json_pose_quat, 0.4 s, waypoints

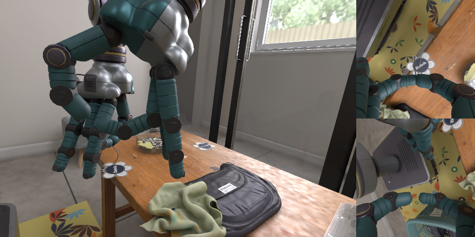R 447 -206 209, -49 22 -84, 76 -36 -54, 14, tips 0 -23 208, 37 164 207, 0 20 210, -37 164 207. L 549 -18 85, 0 1 -100, 83 56 1, 0, tips 0 13 206, 37 -133 230, 0 -9 209, -37 -125 232. Camera 364 -522 299, 64 73 -23, 76 -64 8
{"right": {"position": [0.447, -0.206, 0.209], "rotation": [0.233, -0.811, -0.514, 0.153], "gripper": 0.014, "thumb": [0.000, -0.023, 0.208], "index": [0.037, 0.164, 0.207], "middle": [0.000, 0.020, 0.210], "ring": [-0.037, 0.164, 0.207]}, "left": {"position": [0.549, -0.018, 0.085], "rotation": [0.001, -0.470, -0.883, -0.005], "gripper": 0.000, "thumb": [0.000, 0.013, 0.206], "index": [0.037, -0.133, 0.230], "middle": [0.000, -0.009, 0.209], "ring": [-0.037, -0.125, 0.232]}}

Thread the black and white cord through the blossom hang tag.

{"right": {"gripper": 0.015, "index": [0.037, 0.163, 0.207]}, "left": {"position": [0.548, -0.020, 0.084], "rotation": [0.001, -0.493, -0.870, -0.005], "thumb": [0.000, 0.003, 0.200], "index": [0.037, -0.141, 0.224], "middle": [0.000, 0.008, 0.199], "ring": [-0.037, -0.124, 0.232]}}
